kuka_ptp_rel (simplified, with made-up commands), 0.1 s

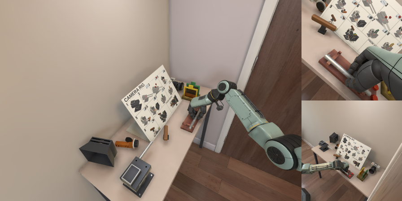R joints 15 37 67 28 -79 -50, 760 -75 36, 0 0 -100, 81 58 0, 13, tips 20 40 149, 27 72 150, 5 72 150, -16 73 146. Torso joints 615. Base. Camera 311 420 704, 71 -31 -63, -47 -88 -10

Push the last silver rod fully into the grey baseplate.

GRIP(8.3)
SET_thumb({thumb_x 0.1, thumb_y -2.1, thumb_z 0.1})
SET_index({index_x -1.0, index_y 2.1, index_z 0.1})
SET_middle({middle_x 0.0, middle_y -3.2, middle_z 0.1})
SET_ring({ring_x 0.0, ring_y -3.2, ring_z 0.1})
